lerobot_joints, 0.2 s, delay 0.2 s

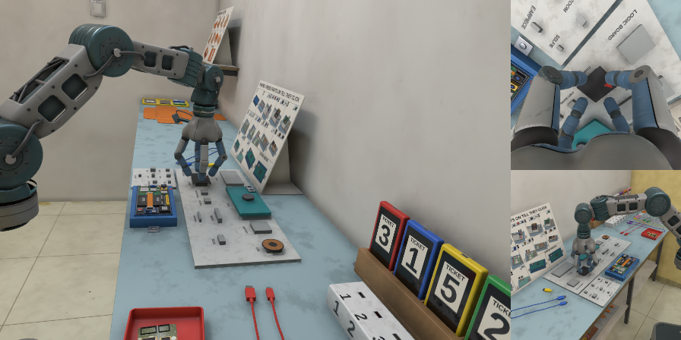R joints 38 -52 40 67 0 73 35, 658 14 50, 0 0 -100, 93 -36 0, 46, tips 0 -32 158, 33 0 158, 0 33 158, -33 0 158. Torso joints 429. Camera 178 -834 389, 60 74 -31, 80 -60 11
{"j1.pos": 38.0, "j2.pos": -51.8, "j3.pos": 40.0, "j4.pos": 66.7, "j5.pos": -0.4, "j6.pos": 73.2, "j7.pos": 35.3, "grip.pos": 29, "thumb_x.pos": 0.0, "thumb_y.pos": -32.2, "thumb_z.pos": 157.8, "index_x.pos": 33.1, "index_y.pos": 0.0, "index_z.pos": 157.8, "middle_x.pos": 0.0, "middle_y.pos": 33.2, "middle_z.pos": 157.7, "ring_x.pos": -33.2, "ring_y.pos": 0.0, "ring_z.pos": 157.7, "t1.pos": 429.5}

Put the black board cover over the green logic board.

{"j1.pos": 38.3, "j2.pos": -52.2, "j3.pos": 40.5, "j4.pos": 67.6, "j5.pos": -0.4, "j6.pos": 71.7, "j7.pos": 35.2, "grip.pos": 28, "thumb_x.pos": 0.0, "thumb_y.pos": -32.2, "thumb_z.pos": 156.8, "index_x.pos": 32.1, "index_y.pos": 0.0, "index_z.pos": 157.7, "middle_x.pos": 0.0, "middle_y.pos": 32.2, "middle_z.pos": 157.7, "ring_x.pos": -32.2, "ring_y.pos": 0.0, "ring_z.pos": 157.7, "t1.pos": 429.5}
